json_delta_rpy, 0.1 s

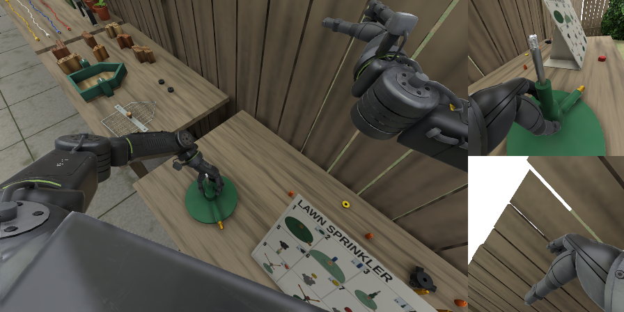R 568 -33 600, 68 73 1, 73 -68 5, 81, tips 13 -10 103, 18 89 104, 3 90 105, -11 90 102, -24 88 86. L 394 211 66, -49 -15 -86, -30 96 1, 42, tips 12 -12 104, 21 -66 106, 5 -66 105, -8 -34 49, -18 -34 44. Base. Camera 122 24 768, 52 18 -83, 33 -94 0

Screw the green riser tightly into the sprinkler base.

{"right": {"position": {"x": -0.3, "y": 0.4, "z": 0.1}}, "left": {"position": {"x": -0.6, "y": 0.4, "z": 0.3}, "rotation": {"roll": 0.2, "pitch": -0.2, "yaw": 11.8}, "grip": 0.56, "index": {"index_x": -0.9, "index_y": 0.2, "index_z": 0.0}, "ring": {"ring_x": 0.0, "ring_y": 1.1, "ring_z": 0.4}}}
